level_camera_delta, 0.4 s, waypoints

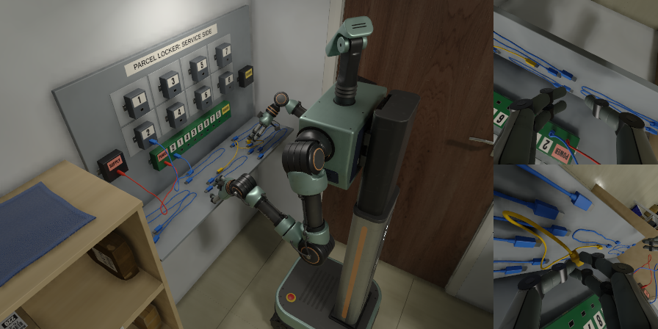R -27 947 1385, -65 67 -36, 9 -40 -91, 0, tips 0 -9 144, 12 12 146, -12 -4 143. L -178 958 1039, -54 60 59, -43 41 -81, 26, tips 0 22 145, 12 -22 147, -12 -21 146. Base. Camera 1849, -3 62 78, 100 5 0

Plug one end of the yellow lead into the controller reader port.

R502499499500500500500t500510495i500485494m500495497 L502499499500500500500t500500500i500500500m500500500 B502501497
